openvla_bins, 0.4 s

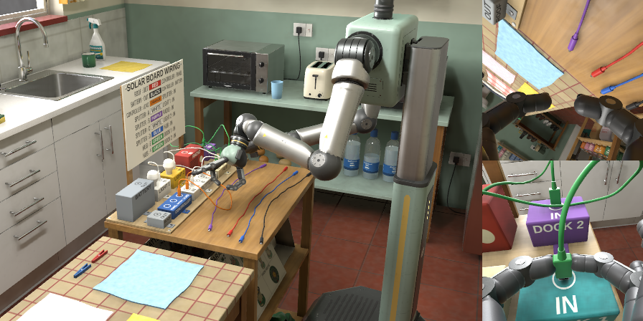R -58 -54 2484, -86 12 49, 43 -34 84, 10, tips 0 -15 128, 23 78 145, 0 13 130, -23 78 145. L -62 90 1956, -35 91 -20, 89 40 24, 20, tips 0 20 129, 23 -103 129, 0 -18 131, -23 -103 129. Base. Camera 947, 1 -93 -37

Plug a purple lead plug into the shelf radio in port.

128 132 129 126 128 127 0 128 133 125 128 128 128 128 122 122 128 128 128 128 128 128 128 128 128 40 128 128 128 128 128 128 128 128 128 128 128 128 128 128 128
